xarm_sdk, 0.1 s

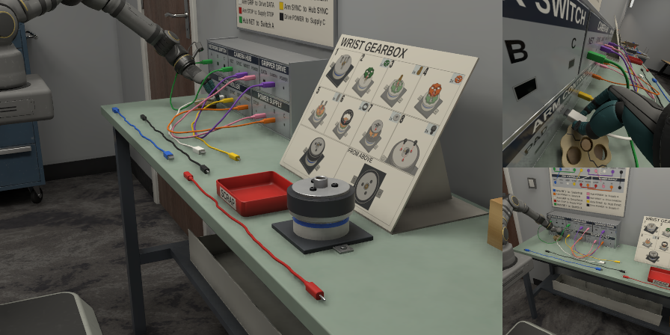R 647 22 837, 52 -1 -85, 0 -100 1, 6, tips 16 25 104, 13 49 106, 6 38 53. Base. Camera 22 -1840 1224, 35 89 -30, 93 -37 -4
arm.set_servo_cartesian([647.3, 21.7, 837.4, 179.0, -31.4, 0.5])
arm.set_gripper_position(63)
arm.move_thumb(15.6, 25.1, 104.2)
arm.move_index(13.1, 49.3, 105.6)
arm.move_middle(5.5, 38.0, 52.6)
base.move(0.0, 0.0, 0.0)

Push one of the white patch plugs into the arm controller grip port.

arm.set_servo_cartesian([651.8, 22.5, 837.5, 179.0, -31.5, 0.5])
arm.set_gripper_position(0)
arm.move_thumb(15.6, 38.1, 100.2)
arm.move_index(15.2, 35.3, 99.6)
base.move(0.0, 0.1, 0.0)
